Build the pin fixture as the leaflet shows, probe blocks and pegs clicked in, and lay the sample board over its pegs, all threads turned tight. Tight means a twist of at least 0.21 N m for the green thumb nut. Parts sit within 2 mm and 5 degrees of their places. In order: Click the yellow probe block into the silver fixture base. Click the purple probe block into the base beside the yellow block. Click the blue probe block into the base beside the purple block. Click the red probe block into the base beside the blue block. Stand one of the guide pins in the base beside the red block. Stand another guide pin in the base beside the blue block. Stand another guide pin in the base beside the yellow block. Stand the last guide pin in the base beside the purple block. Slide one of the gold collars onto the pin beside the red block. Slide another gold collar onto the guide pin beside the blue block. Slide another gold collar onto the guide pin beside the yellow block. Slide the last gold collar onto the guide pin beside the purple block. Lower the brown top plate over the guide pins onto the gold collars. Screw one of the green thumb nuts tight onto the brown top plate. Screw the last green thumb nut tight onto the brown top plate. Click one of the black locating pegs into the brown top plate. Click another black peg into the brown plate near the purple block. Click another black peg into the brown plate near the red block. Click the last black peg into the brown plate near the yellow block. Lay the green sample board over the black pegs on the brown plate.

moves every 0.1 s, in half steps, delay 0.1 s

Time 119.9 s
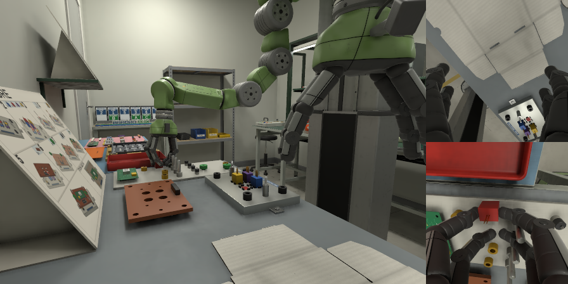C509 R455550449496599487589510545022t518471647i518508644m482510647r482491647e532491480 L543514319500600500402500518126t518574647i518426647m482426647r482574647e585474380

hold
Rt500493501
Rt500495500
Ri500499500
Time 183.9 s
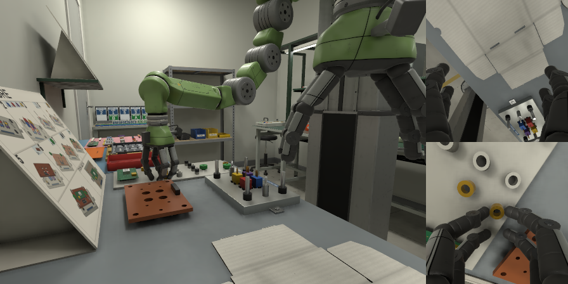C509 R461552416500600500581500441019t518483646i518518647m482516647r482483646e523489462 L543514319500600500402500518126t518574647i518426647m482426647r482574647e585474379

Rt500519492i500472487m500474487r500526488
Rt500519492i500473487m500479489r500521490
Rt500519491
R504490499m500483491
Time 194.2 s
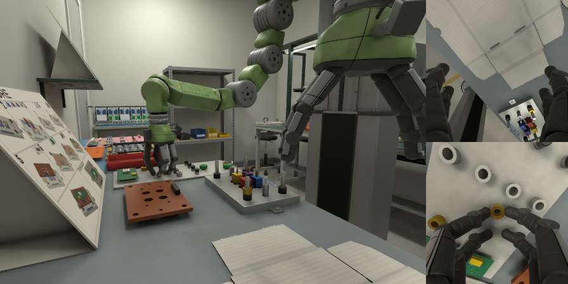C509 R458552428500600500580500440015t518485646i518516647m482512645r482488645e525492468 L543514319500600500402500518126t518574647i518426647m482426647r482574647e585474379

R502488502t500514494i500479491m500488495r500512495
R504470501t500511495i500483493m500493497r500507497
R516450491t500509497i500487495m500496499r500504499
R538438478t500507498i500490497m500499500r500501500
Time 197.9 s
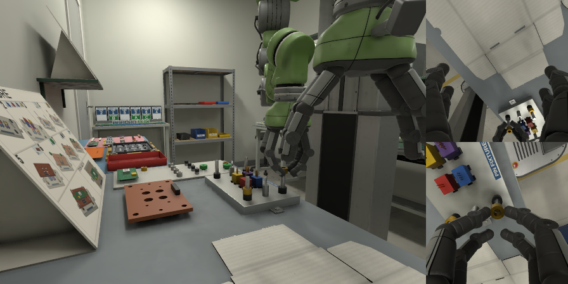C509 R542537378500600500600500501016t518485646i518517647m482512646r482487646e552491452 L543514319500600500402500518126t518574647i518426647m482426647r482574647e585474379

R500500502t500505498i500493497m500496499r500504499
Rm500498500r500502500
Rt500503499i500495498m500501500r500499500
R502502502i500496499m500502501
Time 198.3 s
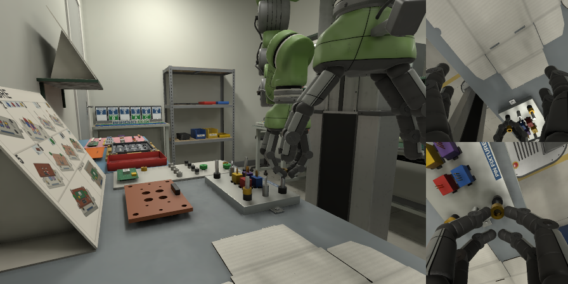C509 R541537378500600500600500501015t518486646i518516647m482509645r482491645e552491453 L543514319500600500402500518126t518574647i518426647m482426647r482574647e585474379

R502512502t500502499i500497499r500497500
R502524502m500502501r500498501
R502530502r500498501
R502530502i500496499r500500501
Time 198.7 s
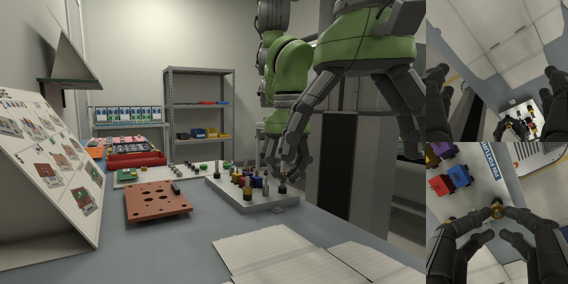C509 R541542378500600500600500502015t518485646i518517647m482511646r482488646e552492453 L543514319500600500402500518126t518574647i518426647m482426647r482574647e585474379

R501524504t500505499i500493498m500498499r500503499
R499516504m500496498r500504498
R500506502m500497499
Rt500504499i500494499m500500499r500500499
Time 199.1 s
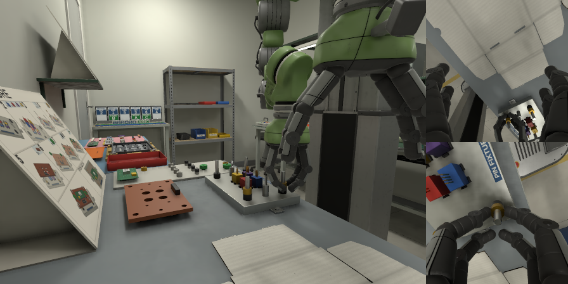C509 R541545378500600500600500501015t518486647i518517647m482509645r482491645e553493454 L543514319500600500402500518126t518574647i518426647m482426647r482574647e585474379

R502500502t500503499i500495499m500502501r500498501
Rt500502499i500496499m500503501r500497501
Ri500497499m500502501r500498501
R502500502500502500500t500501500i500499500m500499500r500501500
Rt500499500i500501500m500499499r500501499
Rt500499500i500502500m500500499r500500499
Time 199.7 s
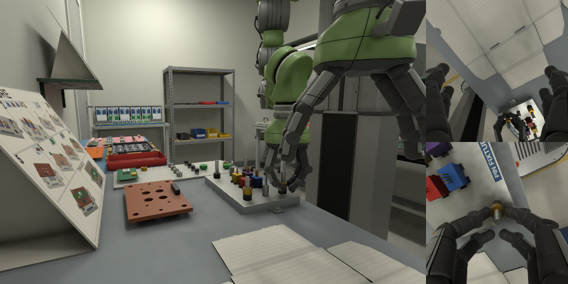C509 R541545378500600500600500501016t518485647i518517647m482510645r482489645e553493454 L543514319500600500402500518126t518574647i518426647m482426647r482574647e585474379

Rt500498500i500502500m500502500r500498500
Rt500498500i500503500m500503500r500497500
R500494502t500494500i500506500m500508501r500493501
R500478502i500504499m500509501r500491501
R502460502m500508501
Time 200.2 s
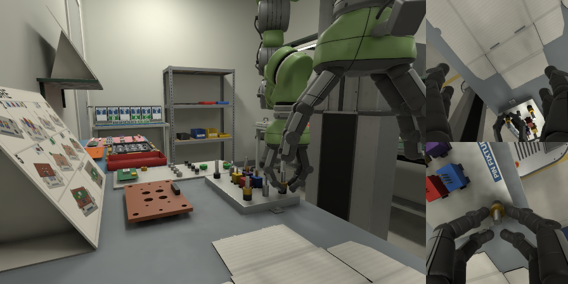C509 R541545378500600500600500501023t518481647i518521647m482513645r482487645e553493454 L543514319500600500402500518126t518574647i518426647m482426647r482574647e585474379

R501448504m500506501r500495501
R497448512500502500500r500497501
R486456534500508500500
R477470556500518500500
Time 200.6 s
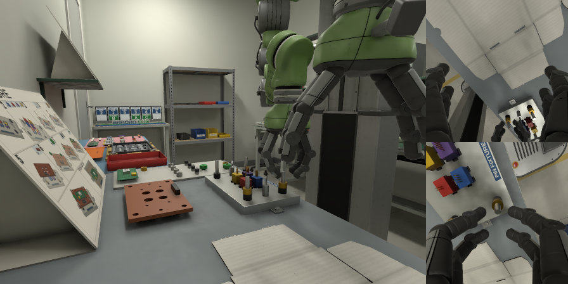C509 R541536379500600500600500500029t518478647i518523646m482521646r482479646e552491453 L543514319500600500402500518126t518574647i518426647m482426647r482574647e585474379

R472484561502542500500
R468496562502564500500
R461504575502576500500r500499500
R455506592502578500500
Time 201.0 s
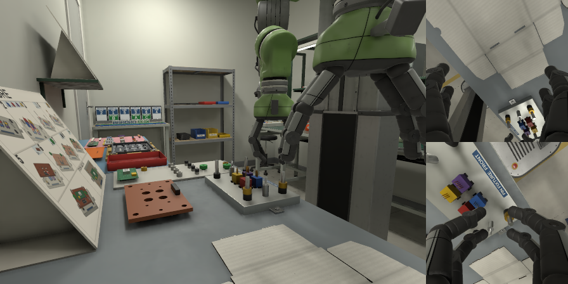C509 R535532390500600499596500473029t518478647i518523646m482522646r482478646e552493462 L543514319500600500402500518126t518574647i518426647m482426647r482574647e585474379

R452506604502578500500
R451508610500578500500
R452508612502580500500
R454508613502580500500
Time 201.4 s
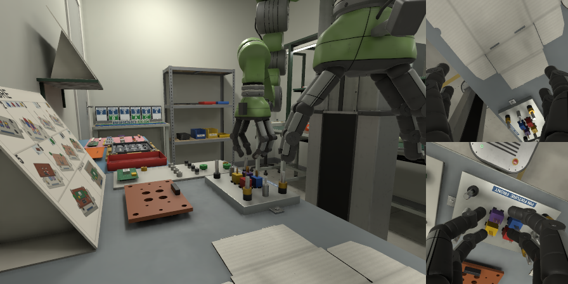C509 R526533410500600499568499426029t518478647i518523646m482522646r482477646e553497478 L543514319500600500402500518126t518574647i518426647m482426647r482574647e585474379

R457508611502578500500
R457510611502578500500
R458508612504578501500
R464508607504578501500
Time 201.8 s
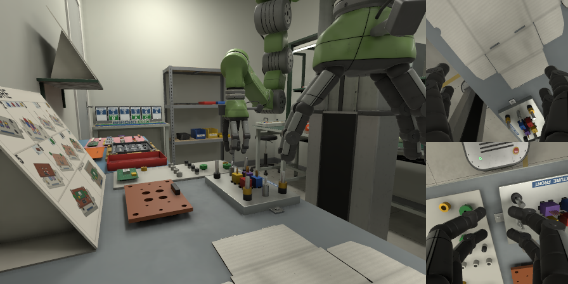C509 R516535432500600499518499402029t518478647i518523646m482522646r482477646e560499491 L543514319500600500402500518126t518574647i518426647m482426647r482574647e585474379

R472510588502578500500
R480516569502572500500
R480528561502548500500
R481540557503524503500
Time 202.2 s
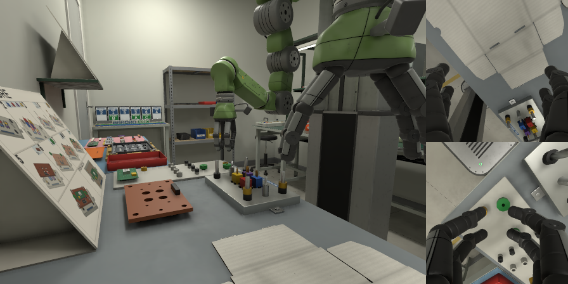C509 R510537451501600499465499406029t518478647i518523646m482522646r482477646e568500495 L543514319500600500402500518126t518574647i518426647m482426647r482574647e585474379

R487544540
R494538519
R498522508500500500500
hold
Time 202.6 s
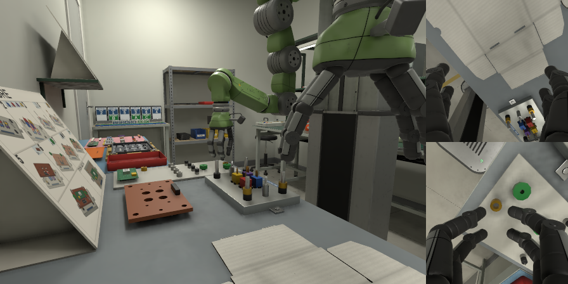C509 R507545459500600500455500411029t518478647i518523646m482522646r482477646e572501496 L543514319500600500402500518126t518574647i518426647m482426647r482574647e585474379

hold
R502500500
hold
hold
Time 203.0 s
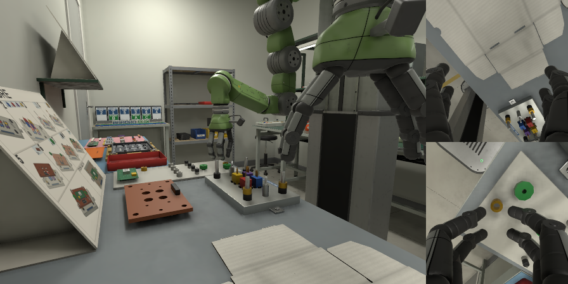C509 R507546459500600500455500411029t518478647i518523646m482522646r482477646e572501496 L543514319500600500402500518126t518574647i518426647m482426647r482574647e585474379

hold
R502510502
R502522502
R502530502
R502526500
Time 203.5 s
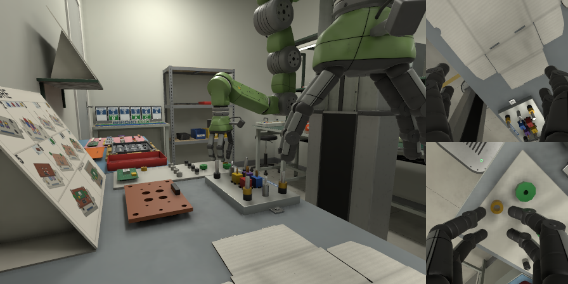C509 R507548459500600500455500411029t518478647i518523646m482522646r482477646e573501496 L543514319500600500402500518126t518574647i518426647m482426647r482574647e585474379

R502516500
hold
hold
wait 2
Rt500506499i500496500m500496500r500504500
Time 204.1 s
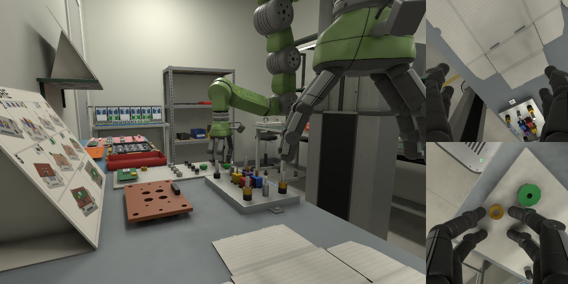C509 R507552459500600500455500411029t518478647i518523646m482522646r482477646e573501496 L543514319500600500402500518126t518574647i518426647m482426647r482574647e585474379

hold
Rt500505500i500496500m500496500r500504500
Rt500503500i500496500m500496500r500505500
Ri500496500m500496500
